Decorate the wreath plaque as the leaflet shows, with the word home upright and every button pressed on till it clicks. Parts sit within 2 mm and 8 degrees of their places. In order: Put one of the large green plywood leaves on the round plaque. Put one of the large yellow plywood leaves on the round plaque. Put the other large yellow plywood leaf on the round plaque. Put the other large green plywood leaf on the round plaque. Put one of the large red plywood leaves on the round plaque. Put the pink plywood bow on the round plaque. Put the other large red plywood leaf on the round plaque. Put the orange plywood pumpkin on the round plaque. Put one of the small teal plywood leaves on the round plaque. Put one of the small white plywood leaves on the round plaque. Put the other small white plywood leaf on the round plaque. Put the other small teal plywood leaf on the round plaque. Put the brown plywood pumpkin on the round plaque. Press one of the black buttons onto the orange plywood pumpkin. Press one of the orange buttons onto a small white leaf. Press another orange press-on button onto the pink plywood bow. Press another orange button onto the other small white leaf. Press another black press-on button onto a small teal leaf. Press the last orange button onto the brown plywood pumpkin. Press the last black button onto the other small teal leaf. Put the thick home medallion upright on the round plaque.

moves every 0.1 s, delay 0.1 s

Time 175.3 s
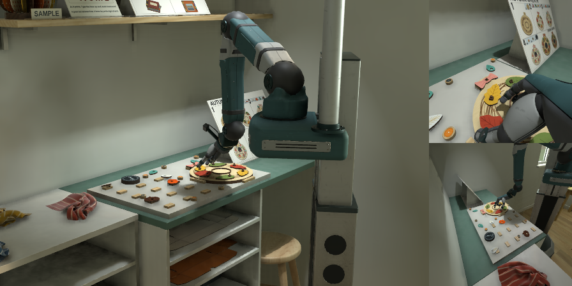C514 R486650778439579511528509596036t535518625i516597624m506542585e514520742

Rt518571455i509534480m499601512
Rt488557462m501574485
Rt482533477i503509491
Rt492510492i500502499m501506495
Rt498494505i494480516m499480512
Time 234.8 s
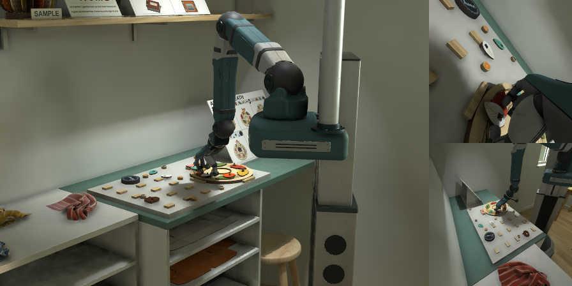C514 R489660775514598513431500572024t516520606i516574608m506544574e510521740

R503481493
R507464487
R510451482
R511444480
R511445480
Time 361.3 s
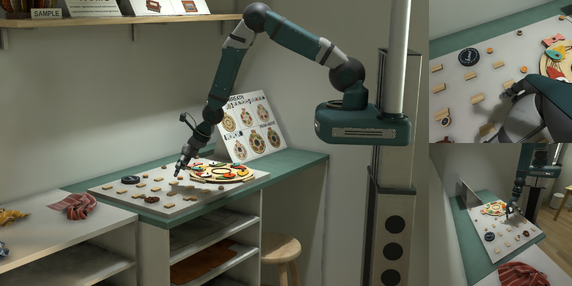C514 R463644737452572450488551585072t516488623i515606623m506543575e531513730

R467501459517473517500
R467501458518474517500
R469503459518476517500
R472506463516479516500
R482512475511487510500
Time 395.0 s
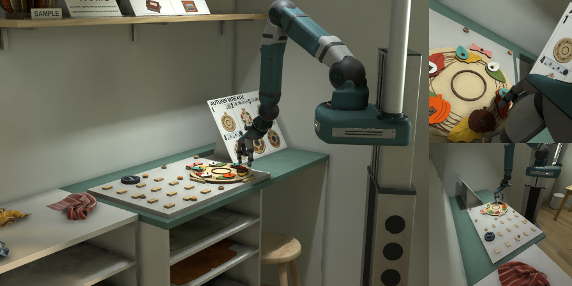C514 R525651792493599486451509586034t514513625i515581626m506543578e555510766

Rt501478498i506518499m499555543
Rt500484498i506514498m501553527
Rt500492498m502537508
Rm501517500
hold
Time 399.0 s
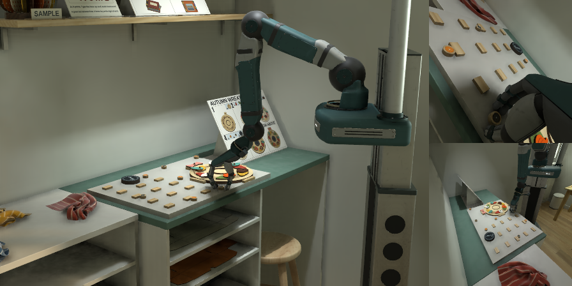C514 R502661746500600500406500535030t515524625i523569626m506569626e530520740

Rt500506500i500493500m500494500
Rt500505500i500493500m500494500
Rt500505500i500493500m501494500
Rt500502499i500497499m500499499
Rt500506498i499496498m500498498
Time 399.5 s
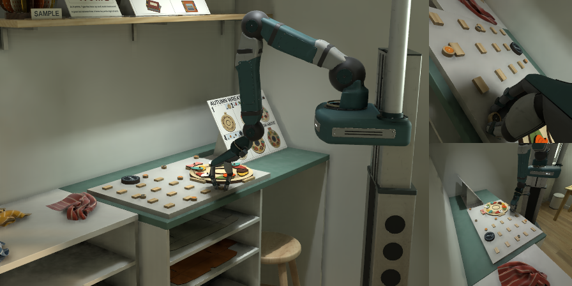C514 R502661746500600500406500535016t515530625i524560627m506561626e530520739

Rt501509497m500497498
Rt501506498i500498499m500498499
R500498500
R500496500i500497499
R500492500t500505499i499497499
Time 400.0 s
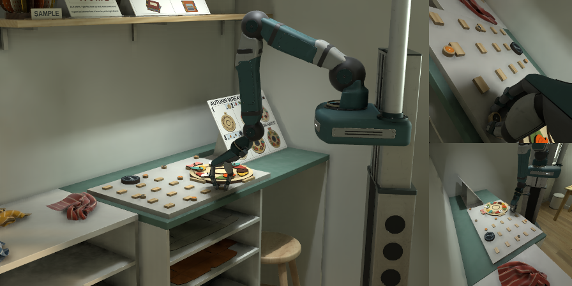C514 R502661746500600500406500535015t515531624i524560626m506562625e530520739

R500488500
R500487500
R500489500
R500493500
hold
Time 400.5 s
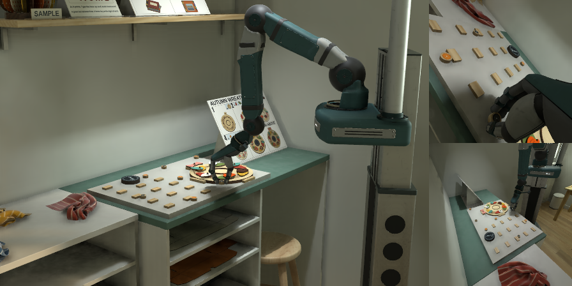C514 R502655746500600500406500535015t515531624i524560626m506562625e533514738

hold
hold
R503499508500502500500
R506497519500505500500
R511494535500510500500
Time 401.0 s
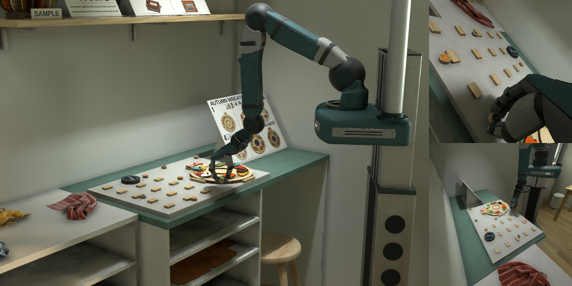C514 R502654747500600500407500536015t515531624i524560626m506562625e533514739

R515492548500514500500
R517492552499515500500
R516495548500514500500t501506499m500497499
R512502531500508500500t501507499i499497499
R505506514i499496499m500496499
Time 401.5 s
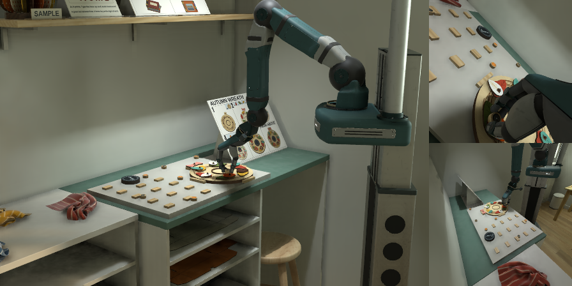C514 R508651769500600499417501556015t515531624i524560626m506562625e542511752

R502505504m500497499
R501502501500500500500t501505499i500497499
hold
R500500501500500500500
hold
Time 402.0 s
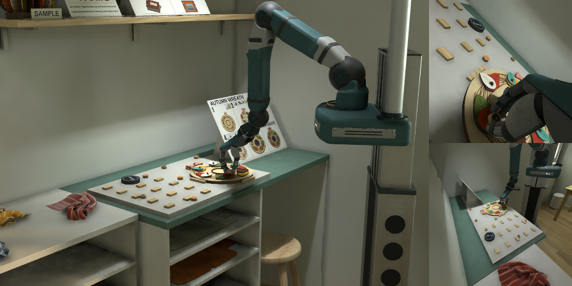C514 R510653772500600499419501558015t516531625i524560626m506562626e542512754

R500500500499501499500
R501500500497503499500
R500501501
R500502501
R500504500
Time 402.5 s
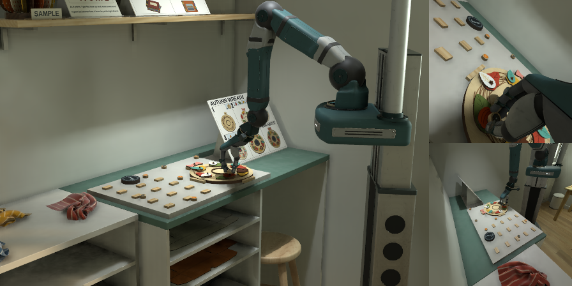C514 R510653772501600496420503560015t516531625i524560626m506562626e542512754

R500504500
hold
R500501500
hold
hold
hold
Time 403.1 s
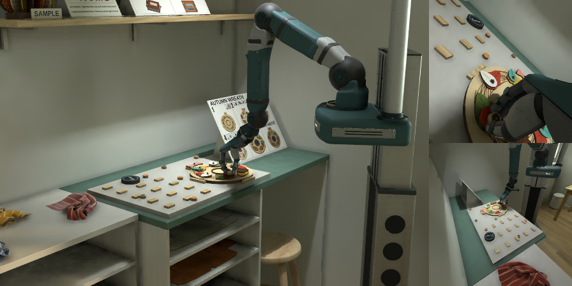C514 R510655772501600496420503560015t516531625i524560626m506562625e542514755

Rt501510497i499495499m500496498
Rt502516495i498493498m499493497
R500501501t502519493i498491497m499491496
Rt501519493i498490496
R500503501
R500504500t501521492i498489496m500490496
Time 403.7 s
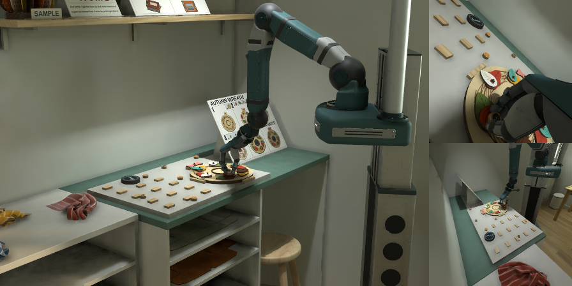C514 R510655772501600496420503560013t517532624i524559626m506561625e542514755

R500504500t501524491i498488496m500490496
R500505501t501526490i497487496m500489496
hold
R500505500
hold
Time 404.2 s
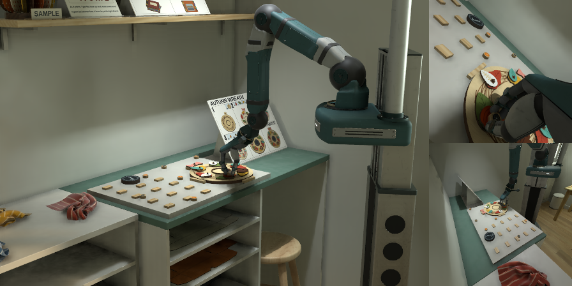C514 R510656772500600497420502560012t517531624i524558625m506560625e541515755

hold
R501502501t500514496i499494498m500495498
R501501501t501500500i501500500m500499500
R500500501t500498500i500502500m500502500
Rt500496500i500504500m500504500
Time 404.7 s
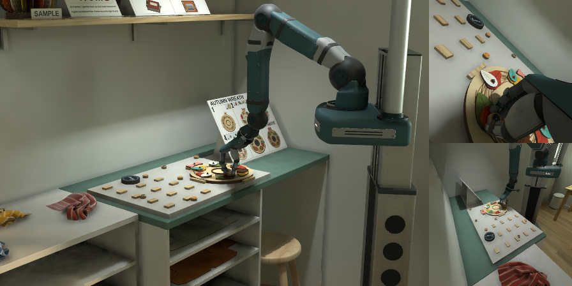C514 R509655772500600497420502560014t517530625i524558626m506560625e541514755

Rt499493500i500511500m500509500
Rt498493499i500512499m500508500
Rt499498499i499511499
R500497500t499501500i499506500
R499490500i500500501
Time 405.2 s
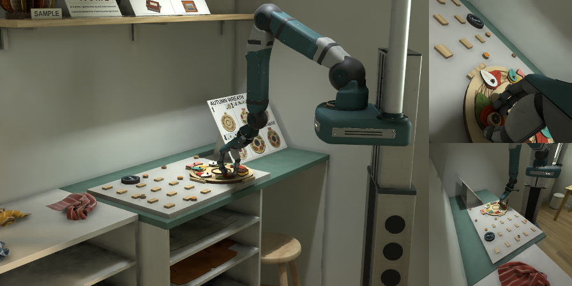C514 R510655773501600496420503560032t516522624i524569625m506568625e541514755

R488486500500498500500i500497500
R471487502501496500500i500497500
R457491504501494500500i500498500
R450496505501493500500
R448499504501493501500
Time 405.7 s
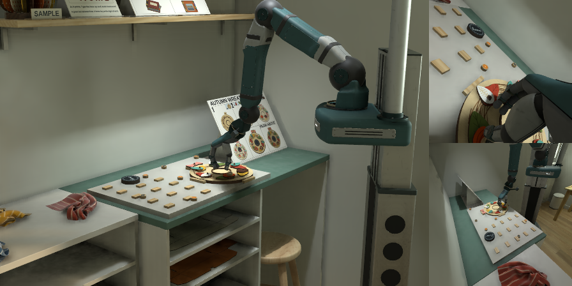C514 R499650773501600497417502556031t515524625i523570625m506569625e541511751

R448499504501494501500
R448499504501494501500
R450499504501494501500
R458499502501495501500
R470499502501497501500
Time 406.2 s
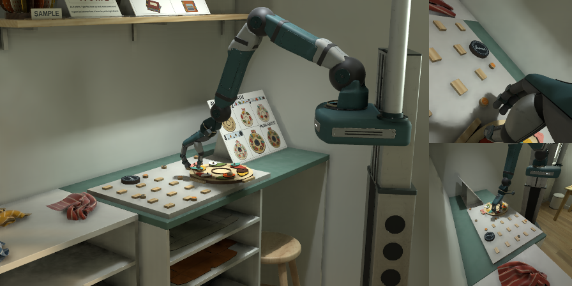C514 R475650775501600499412501547030t515524625i523569625m506569625e534518747

R483499501
R493500500
hold
hold
hold
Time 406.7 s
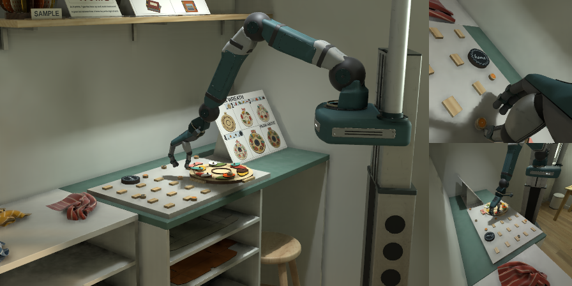C514 R464650776500600500410500544030t515524625i523569625m506569625e532521746

R500510500
R499519499
R499525499
R499523499
R500517499
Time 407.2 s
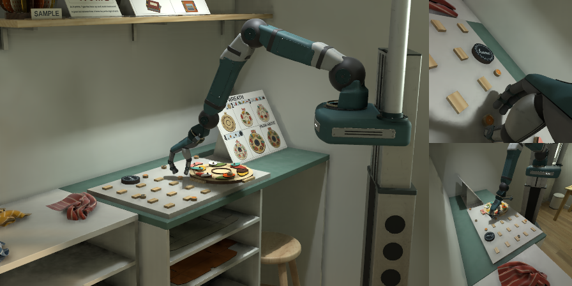C514 R463657775500600500410500544030t515524625i523569625m506569625e530526747

R500509500
hold
R500501500
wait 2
Rt500506500i500495500m500496500
hold
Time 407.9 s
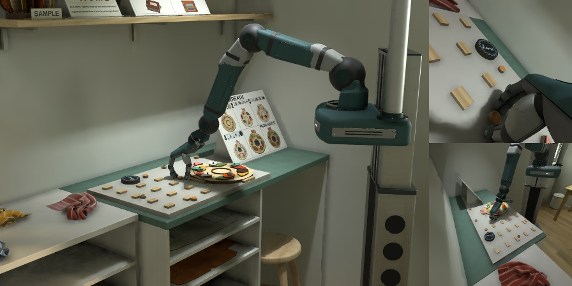C514 R463661775500600500410500544030t515524625i523569625m506569625e529531748

Rt500506500i500495500m500495500
Rt500505500i500495500m500495500
Rt500505500i500495500m500495500
Rt499500500i500497500m500495500
Rt500504498i500499499m500499499
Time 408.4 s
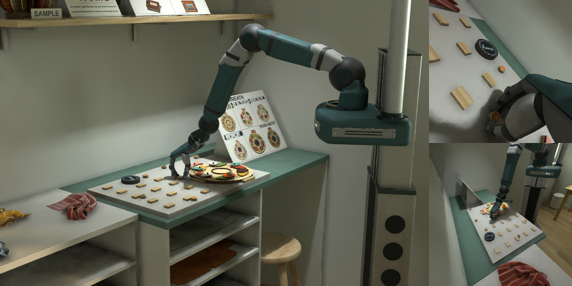C514 R463661775500600500410500544017t516531625i524563626m506563625e529531748

Rt500508498i500498499m500499499
Rt501509497
R500498500t500507498i499497499m500497499
R500496500
R500492500
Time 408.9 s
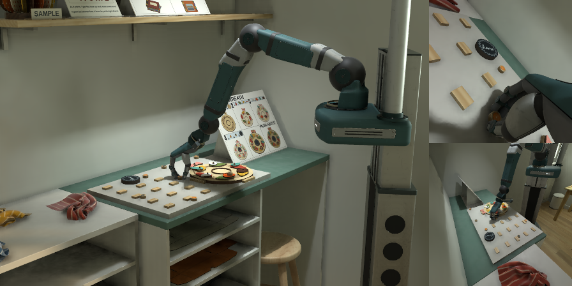C514 R463661775500600500410500544015t516533624i524562625m506563625e529530748

R500488500
R500487500
R500488500
R500493500
hold
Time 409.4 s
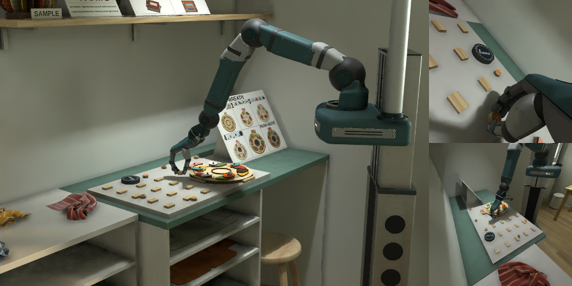C514 R463655775500600500410500544015t515532624i524562625m506563625e530526747

hold
hold
R508498500
R519496499500501500500
R535493499500503500500
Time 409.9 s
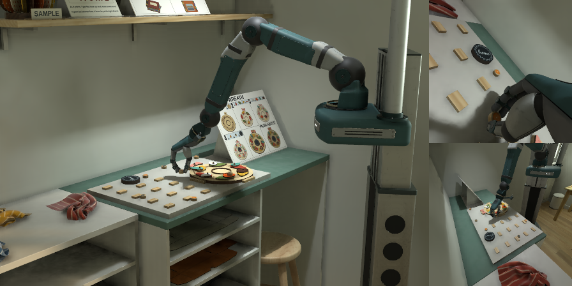C514 R466654775500600500410500544015t515532624i524562625m506563625e531525747

R548491498500504500500
R551493498500505500500
R546496499500505500500
R528502500
R511506500
